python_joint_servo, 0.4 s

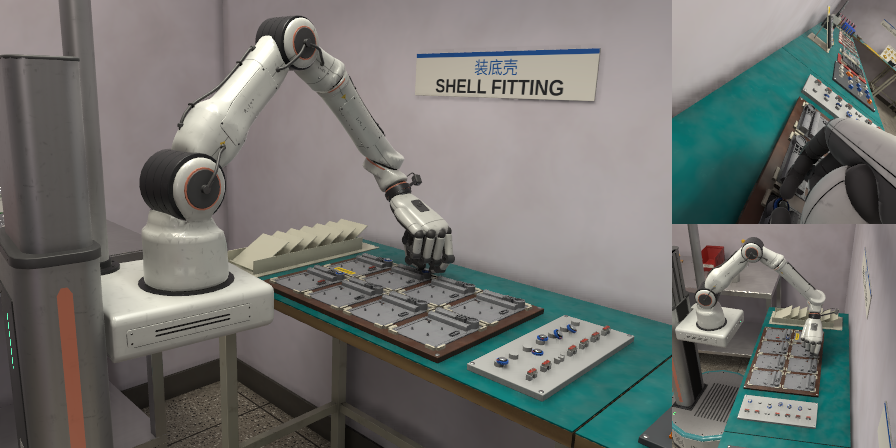R joints -11 38 96 -64 69 105, 658 -19 15, 1 0 -100, 11 -99 0, 4, tips 24 47 155, 25 82 157, 9 64 89, -15 61 80, -31 60 72. Torso joints 484. Base. Camera -341 -998 456, 58 78 -23, 81 -59 2
arm.servo_j([-0.196, 0.670, 1.675, -1.113, 1.198, 1.834])
arm.gripper.move(0.004)
arm.move_thumb(0.024, 0.047, 0.155)
arm.move_index(0.025, 0.082, 0.157)
arm.move_middle(0.009, 0.064, 0.089)
arm.move_ring(-0.015, 0.061, 0.080)
arm.move_little(-0.031, 0.060, 0.072)
torso.move(0.484)
base.move(0.000, 0.000, 0.000)

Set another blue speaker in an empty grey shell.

arm.servo_j([-0.197, 0.670, 1.675, -1.113, 1.198, 1.832])
arm.gripper.move(0.000)
arm.move_thumb(0.024, 0.050, 0.154)
arm.move_index(0.025, 0.079, 0.156)
arm.move_ring(-0.014, 0.061, 0.080)
arm.move_little(-0.030, 0.060, 0.073)
